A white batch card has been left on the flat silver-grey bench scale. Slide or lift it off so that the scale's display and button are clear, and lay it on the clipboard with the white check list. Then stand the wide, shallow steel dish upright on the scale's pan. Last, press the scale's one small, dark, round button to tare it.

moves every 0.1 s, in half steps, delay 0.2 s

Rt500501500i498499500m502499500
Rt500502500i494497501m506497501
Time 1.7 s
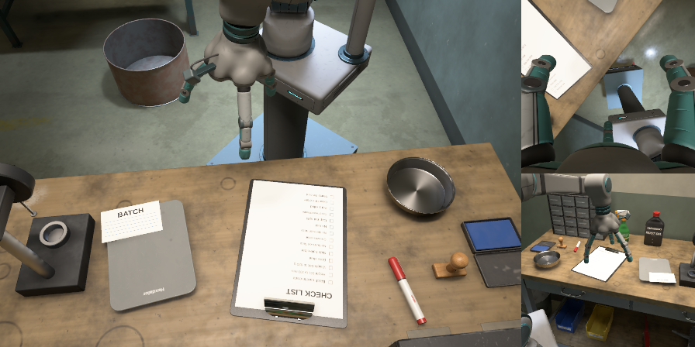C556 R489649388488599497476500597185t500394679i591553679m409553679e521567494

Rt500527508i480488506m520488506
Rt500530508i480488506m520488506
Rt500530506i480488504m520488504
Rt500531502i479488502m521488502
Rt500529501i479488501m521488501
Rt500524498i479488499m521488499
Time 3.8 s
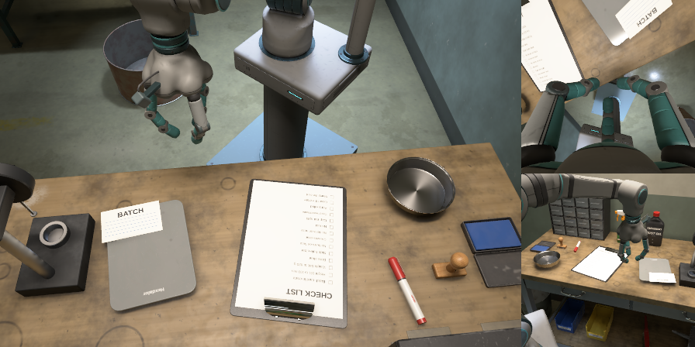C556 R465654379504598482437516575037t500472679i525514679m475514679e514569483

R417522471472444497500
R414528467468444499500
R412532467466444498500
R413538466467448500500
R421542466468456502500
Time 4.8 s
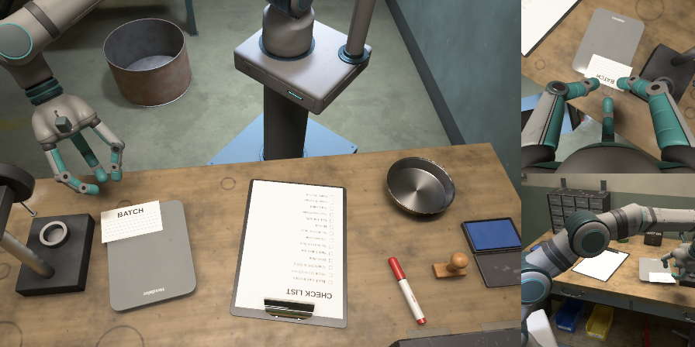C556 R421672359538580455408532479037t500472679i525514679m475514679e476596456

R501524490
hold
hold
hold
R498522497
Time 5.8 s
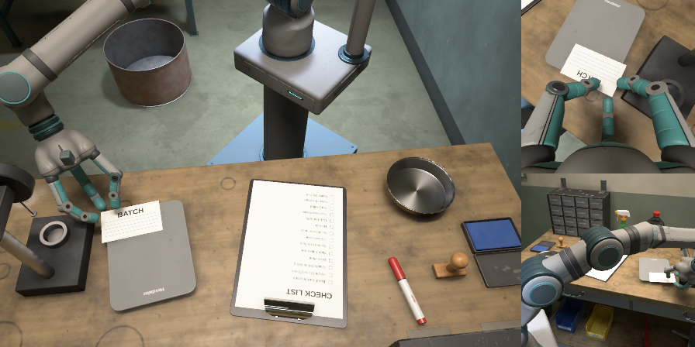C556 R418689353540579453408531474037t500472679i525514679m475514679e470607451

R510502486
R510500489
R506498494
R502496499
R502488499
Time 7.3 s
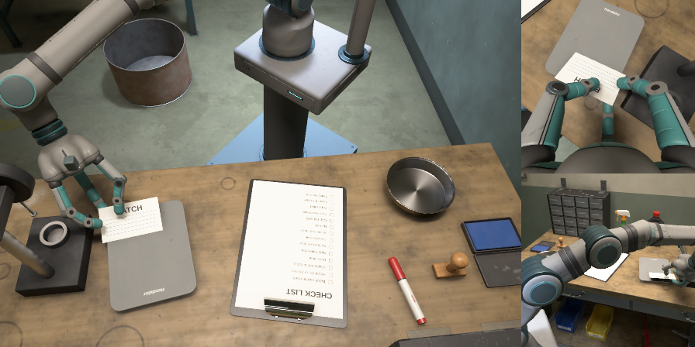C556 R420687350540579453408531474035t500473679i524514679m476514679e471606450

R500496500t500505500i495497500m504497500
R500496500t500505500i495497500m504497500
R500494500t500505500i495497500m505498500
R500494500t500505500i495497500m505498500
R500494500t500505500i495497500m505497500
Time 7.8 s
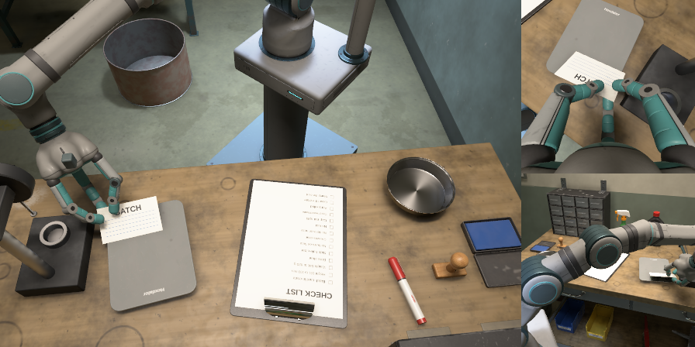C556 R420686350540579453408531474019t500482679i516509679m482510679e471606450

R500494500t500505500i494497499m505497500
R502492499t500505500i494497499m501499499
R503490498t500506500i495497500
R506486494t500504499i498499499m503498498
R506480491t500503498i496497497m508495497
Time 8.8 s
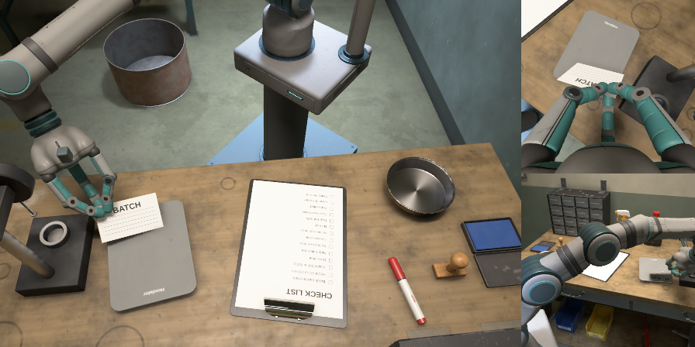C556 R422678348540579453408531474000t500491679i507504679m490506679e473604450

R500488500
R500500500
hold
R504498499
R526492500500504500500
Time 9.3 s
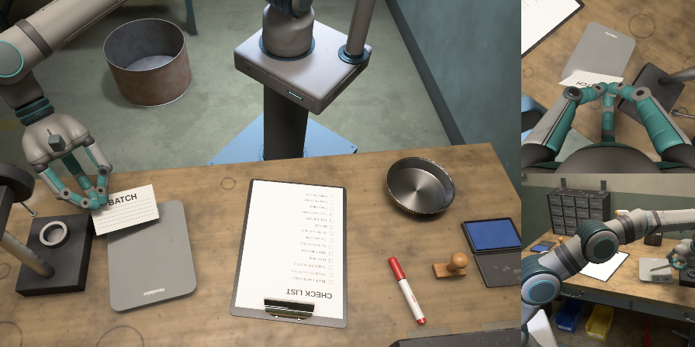C556 R422670348540579453408531474000t500491679i507504679m490506678e474602450

R553486501501508502500
R573486503501512502500
R584488500503516501500
R594490501503518501500
R599492502501522502500
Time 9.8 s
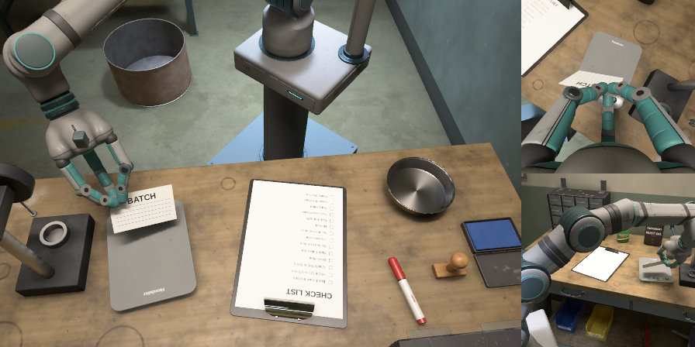C556 R435668348536579450407530481000t500491679i507504679m490506678e482592455

R602494503501524502500
R604496502500524500500
R604500502500524500500
R604504502500526500500
R604508502497526499500
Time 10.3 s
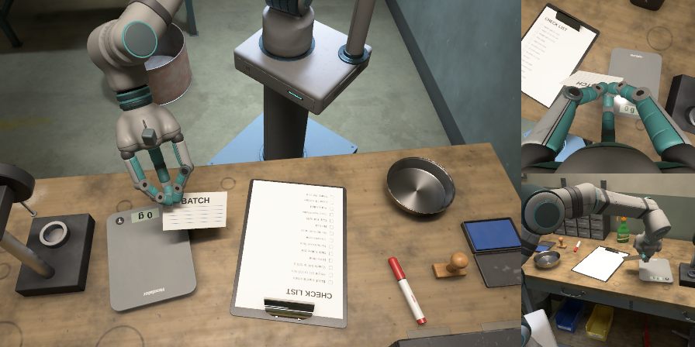C556 R463666348523580444405530503000t500491679i507504679m490506678e502577469

R604512502496524498500
R601514501496522498500
R601518501496520498500
R594524501497516499500
R582528502497514499500
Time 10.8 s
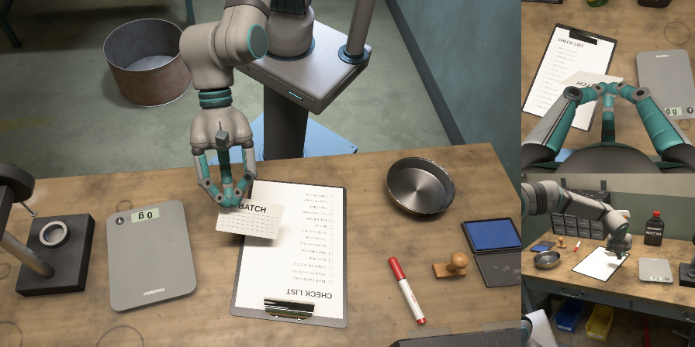C556 R491670348510578438408531524000t500491679i507504679m490506678e517571482

R568530501496510498500
R555530500
R538528499
R523524499
R513516501
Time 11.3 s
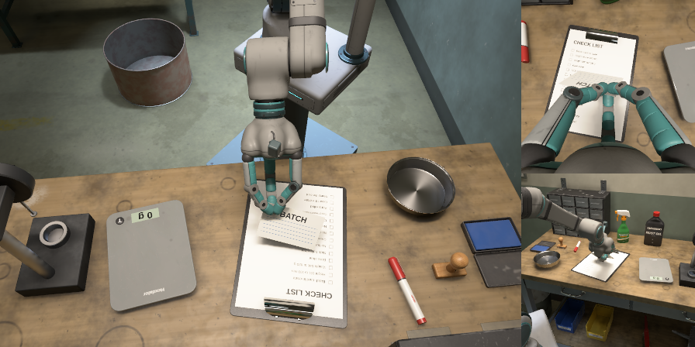C556 R510678348505576436411532532000t500491679i507504679m490506678e522570486

hold
hold
R498510501
R499520503t500503497i494497495m506496495
R500526507t500492499i506503498m496502498
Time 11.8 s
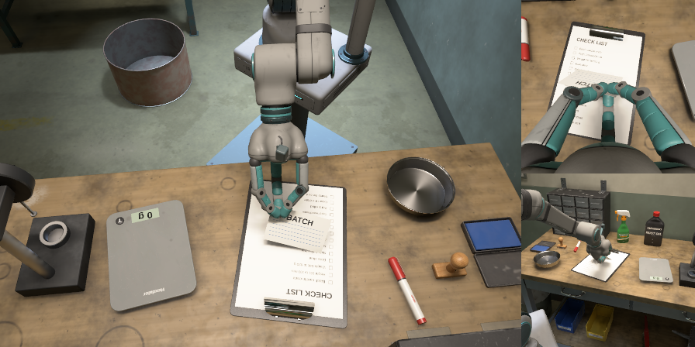C556 R513680349505576435411532532000t500491679i507504679m490506678e523571484

R499526510t500483500i516509500m487508500
R498526511t500481501i518511502m485509501
R498524511t500486501m487507502
R499520510t500494500m494503501
R500514512t500499500
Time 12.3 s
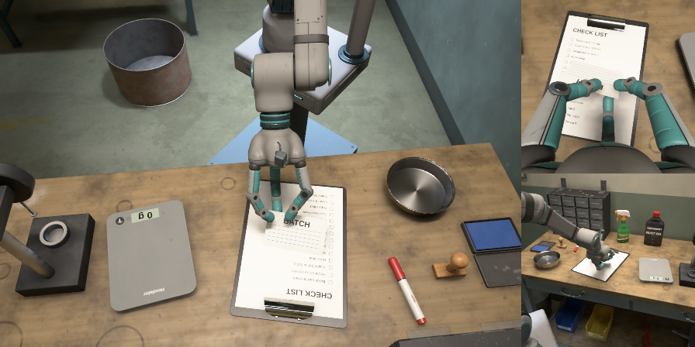C556 R512688351505576436411532532032t500473679i522513678m478513678e523572482

R499504517
R499496520
R500496514
R499498506
hold
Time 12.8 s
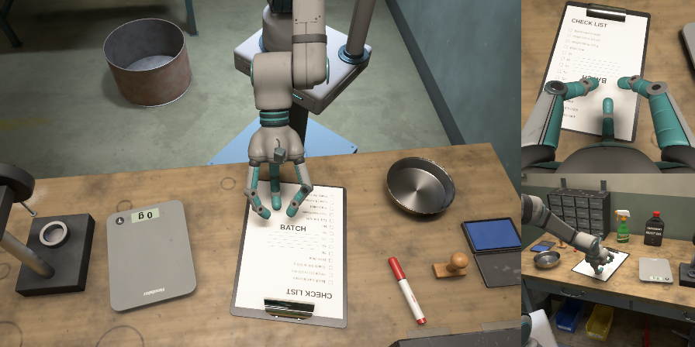C556 R512690355505576435411532532040t500470679i526515679m474515679e523571484

hold
R509474503t500495500i504502499m495503500
R522450507
R544442517504496502500i504502500
R566448524508492502500m499501500
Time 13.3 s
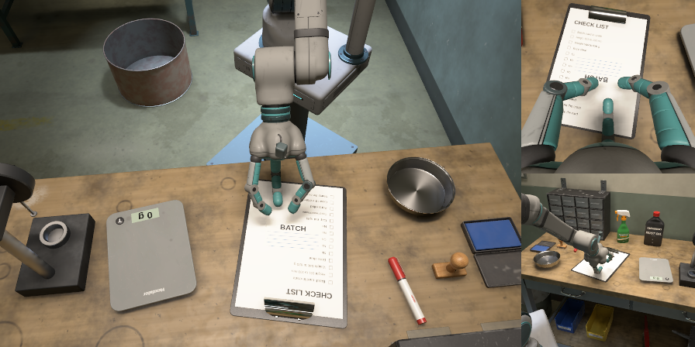C556 R514686356505576435411532531044t500468679i527516679m472516679e523571486

R581454529509488503500
R587466532512484504500
R590476532515482505500
R591480534514482503500
R594484534514480503500
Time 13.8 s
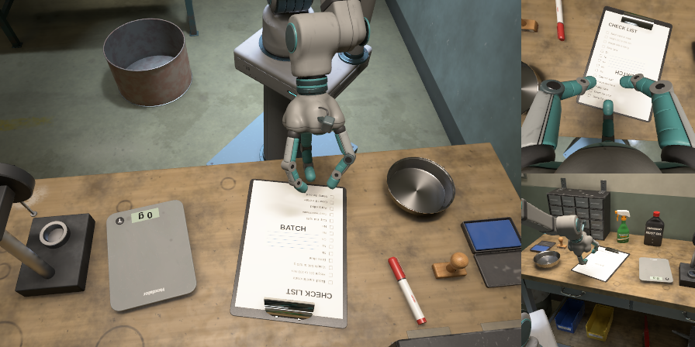C556 R534674364508582443407527525050t500465679i530517679m470518679e523568499

R594490534516478502500
R594494534516480502500
R594498534514480500500
R593504533512480500500
R590508532512484500500
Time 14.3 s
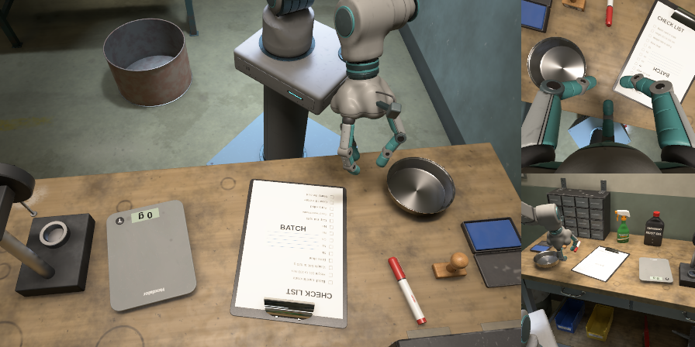C556 R560671374514589456403520510050t500465679i530517679m470518679e523567501

R582512530509488499500
R570516526505492497500
R554522520503496498500
R538526514
R519518507
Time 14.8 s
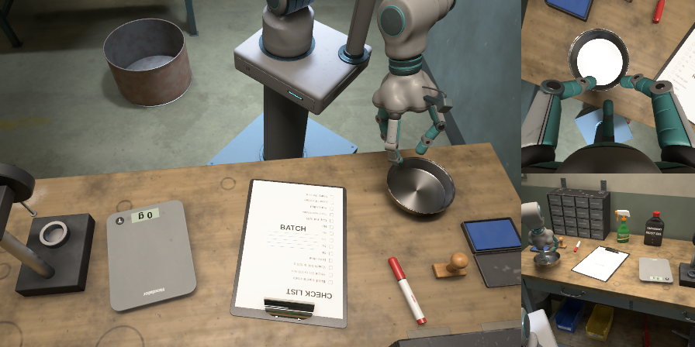C556 R582674382518592464402520501050t500465679i530517679m470518679e527567497

hold
R500500500
hold
R498502501t500504500i496498500m504497500
R496520505
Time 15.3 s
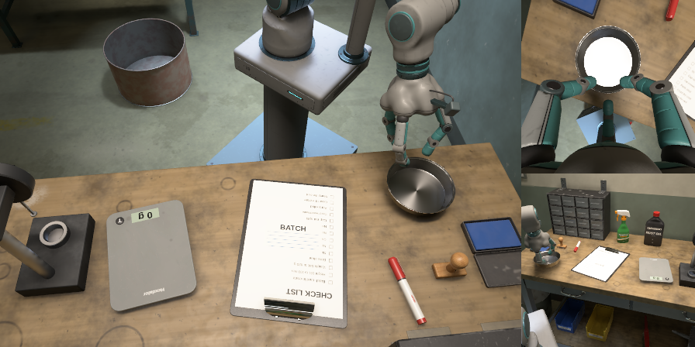C556 R585677384518592465402520501050t500465679i530517679m470518679e528568496

R495540508t500504500i496497500m504497500
R498548504t500504500i496497500m504498500
R500548500t500504500i496497500m504498500
R502542499t500504500i495498500m504498500
R502530499t500504500i495498500m504498500
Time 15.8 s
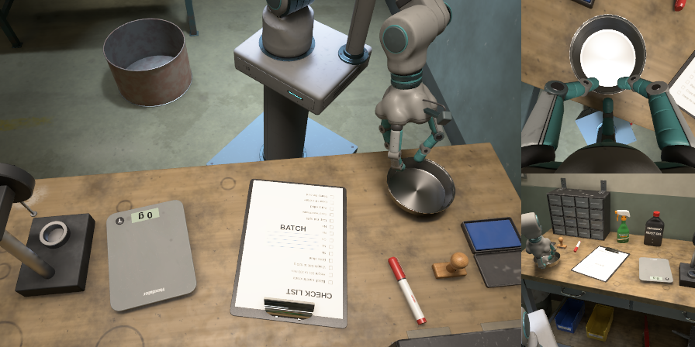C556 R585686385518592465402520500038t500471679i525514679m475514679e530568494

R501520497t500504500i495498500m504498500
R501512497t500504500i495497500m505497500
Rt500504500i495497500m505497500
R500500500t500504500i495497500m505497500
Rt500504501i495497500m505497500
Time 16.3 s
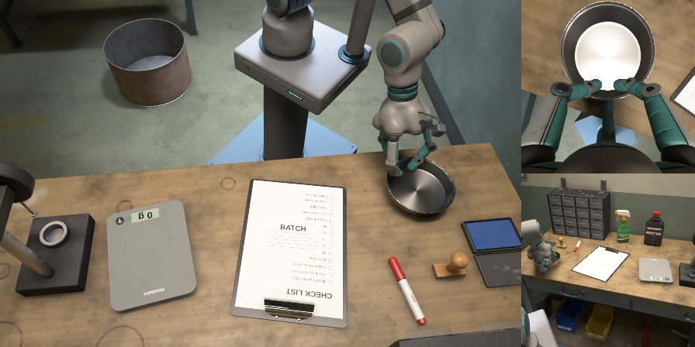C556 R585692384518592465402520501024t500478679i518511679m481511679e532570490

Rt500504501i495497500m505497500
Rt500505500i495497500m505497500
Rt500506499i495497499m505497499
Rt500506499i494497499m501500499
Rt500505500i494497499
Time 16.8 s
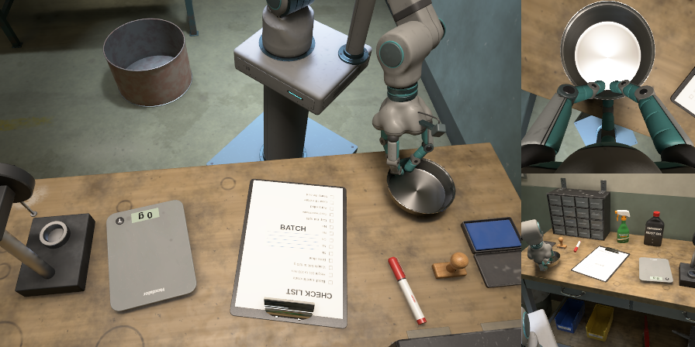C556 R585692384519592465402520501009t500484679i511506680m487507680e532570490

Rt500505500
Rt500505500
Rt500506496i491495494m508495495
Rt500517489i476487482m523487484
Rt500526480i464480467m534480471
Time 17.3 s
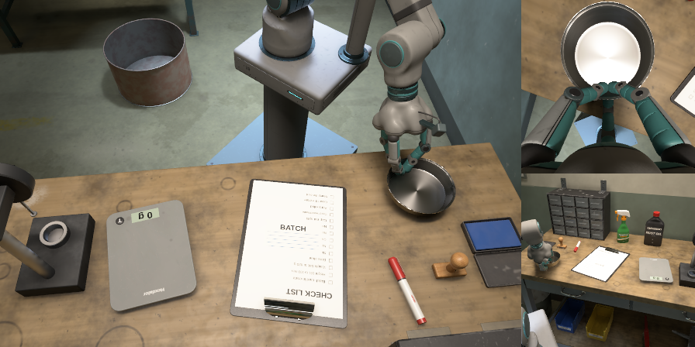C556 R585692384519592465402520500003t500491680i509504680m487508679e532570490

Rt500522484i469482473m530483476
R500498500t500522485i468482473m530484476
R500494500496500498500t500525482i465481468m533482472
R500488500492500495500t500528480i463479464m536481468
R498476501492500495500t500526481i465480467m534482471
R499464503493500497500t500521486i470483475m528485478
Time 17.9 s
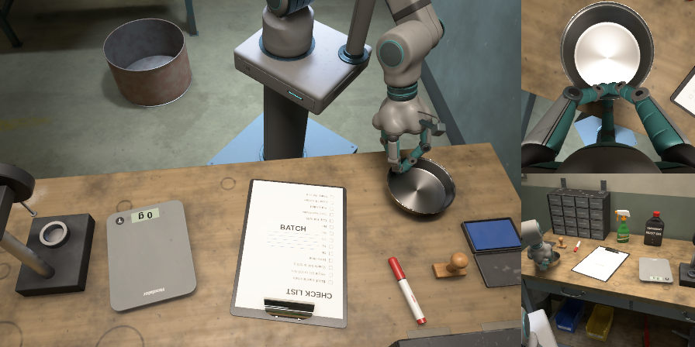C556 R585692384519591464402520500000t500492677i507503679m489505678e532570491

R500448500496500498500t500523484i467481471m531483475
R500438500t500526481i464480466m534481471
R500442500497500499500t500528480i462479464m535481469
R500456500
R500476500
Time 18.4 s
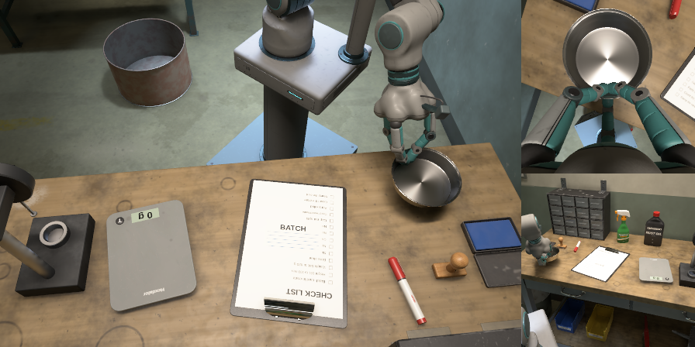C556 R585681384521589460403523499000t500492677i507503679m489505678e527568497

hold
R500498500
R500498500499500498500
Ri462479463m535481470
hold
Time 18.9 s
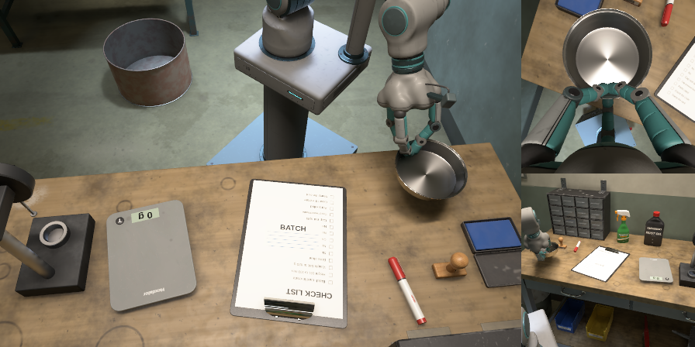C556 R585676384521589459403523499000t500492677i507503679m489506678e526567500

R496496498
R473490491499502498500
R444486484499504498500
R418484477500506500500i462478463
R403486472498508501500
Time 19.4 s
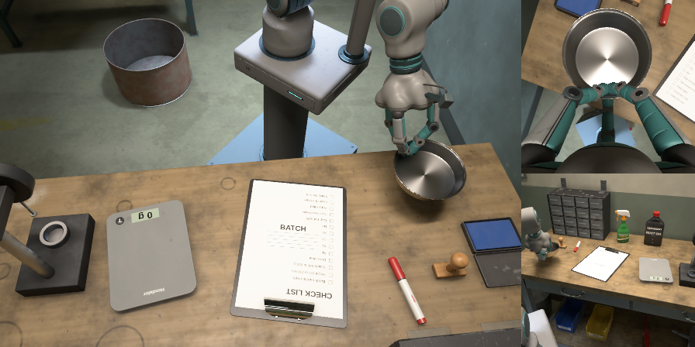C556 R582675383521589459403523500000t500492677i507503679m489506678e525567500

R398488471498508501500
R398490471500510500500
R398490471500510500500m535482471
R398494471499510503500i462478462
R398496471499512503500
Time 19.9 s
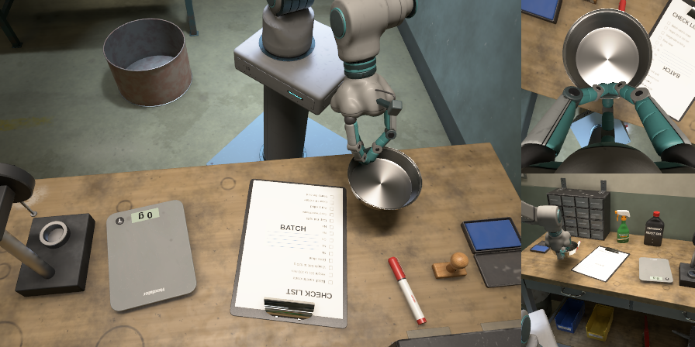C556 R556672376519589458403524506000t500492677i507503679m489505678e523567502

R398496471501512502500
R397496469498512501500
R397496469498512501500
R398498471498512501500
R398500471498512501500
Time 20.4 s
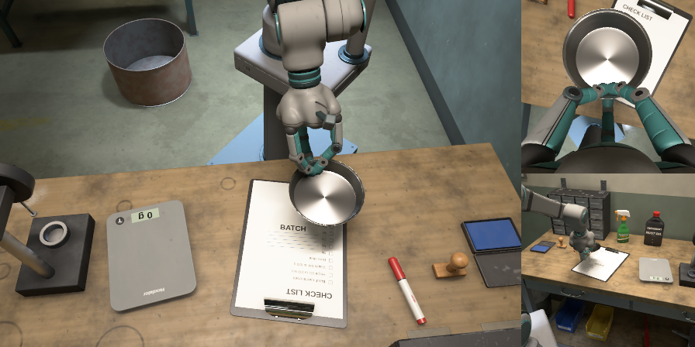C556 R527671367514589457404523516000t500492677i507503679m489506678e523567496

R398500471498512501500
R398502471499512503500i462478461
R398504471498512501500
R398504471498512501500m534482472
R398506471498510501500
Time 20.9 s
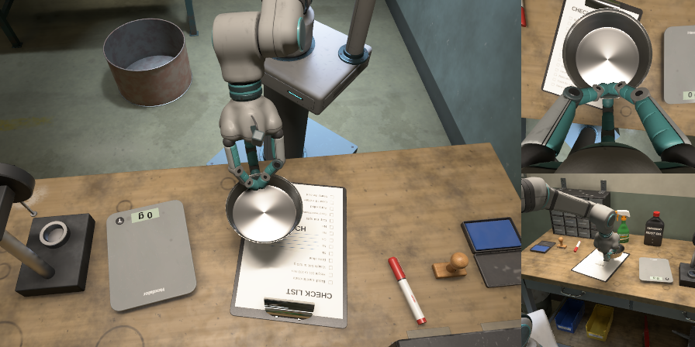C556 R498671359510589456406523527000t500492677i507503679m489506678e520569485

R400508472498508501500
R399512473497508502500i461478461
R399514473497508502500
R404516474m534483472
R412518474
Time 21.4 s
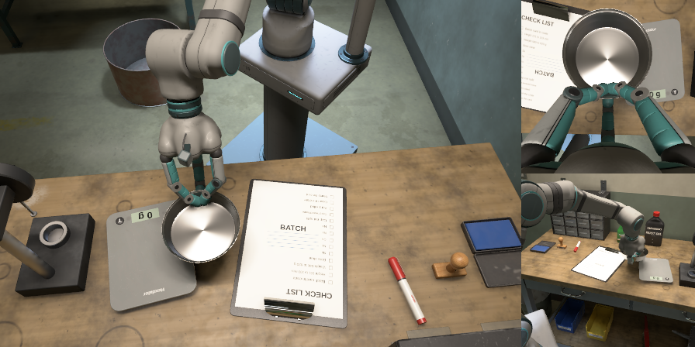C556 R470674351506589455409523535000t500492677i507503679m489506678e511574471

R426524479
R444528484i461477460
R462526489
R478526493
R492522498500500500500m534483473
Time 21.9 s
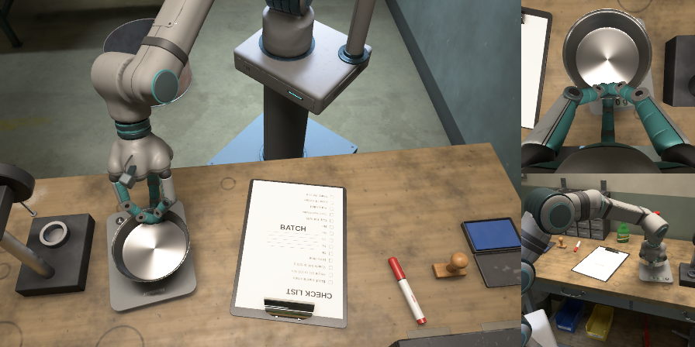C556 R447681344505589455410523537000t500492677i507503679m489506678e501582459

R498518501
R500510500501500502500
R500510500
R500506500503500501500
R500504500
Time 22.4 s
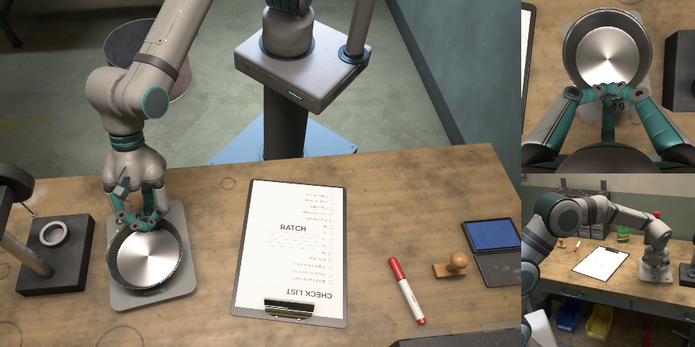C556 R444687343504590456410522537000t500492677i507503679m489506678e498585456

Ri463479465m534482472
hold
hold
R500502500t500515491i479488485m519490488
Rt500499500i499500500m501500500
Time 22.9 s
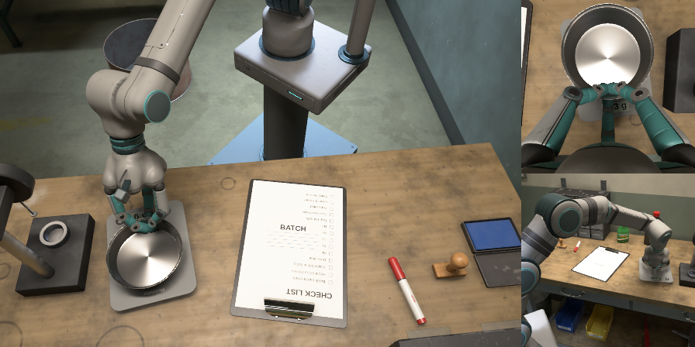C556 R444688343504590457410521537000t500492677i507503679m489506678e498585455

Rt500498500i502501500m498501500
Rt500496499i503502499m497502499
Rt500491499i510507499m492505499
Rt500482500i519512499m482511499
Rt500483501m486509501
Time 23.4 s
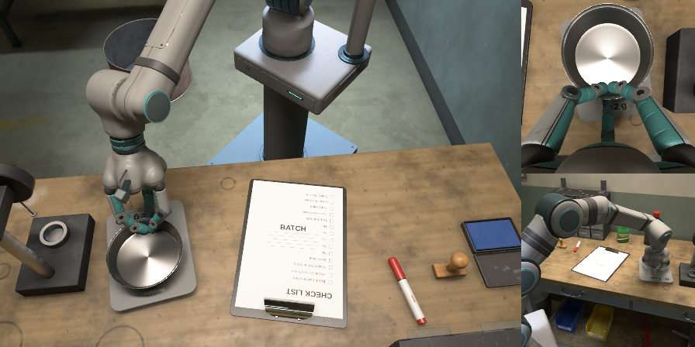C556 R444688343504590457410521537005t500489678i509504679m487507678e498585455

Rt500489501i510506500m493504501
Rt500496501i503502501
hold
hold
hold
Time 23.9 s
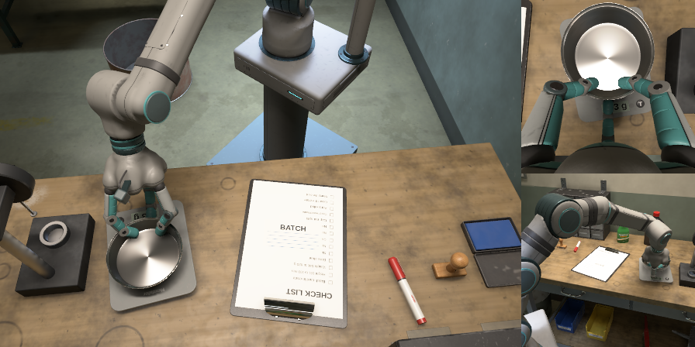C556 R444688343504590457410521537042t500470678i527515678m472516678e498586455

R502498499
hold
R500490500
R498482501
R499470503
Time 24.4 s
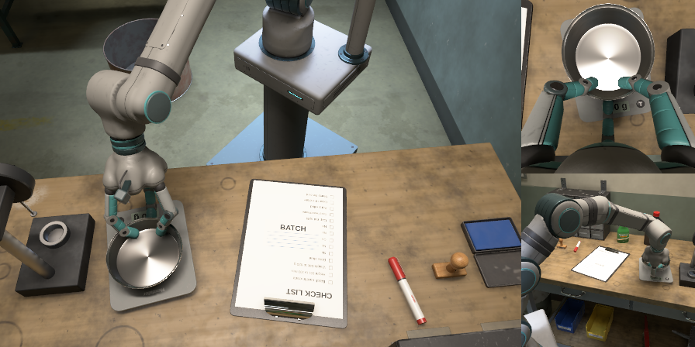C556 R444688343504590457410522537042t500469679i527515679m473515678e498585455

R501462504
R494456509503496505500
R484456513504488514500
R475464514505478523500
R470482517507472529500
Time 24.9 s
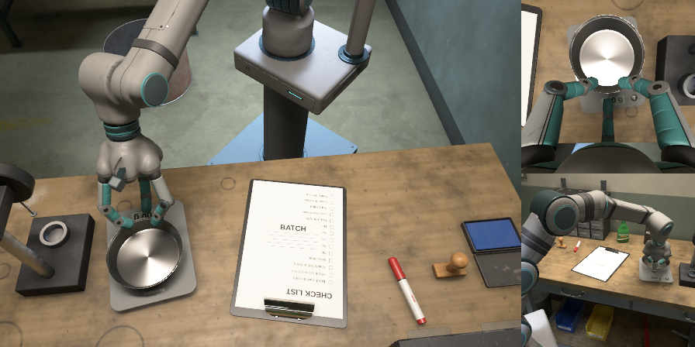C556 R443678345502591458408518535042t500469679i527515679m473515678e499583457

R470494517509470532500
R469498518510468534500
R467502519511470531500
R467504519511472528500
R474504515509480521500
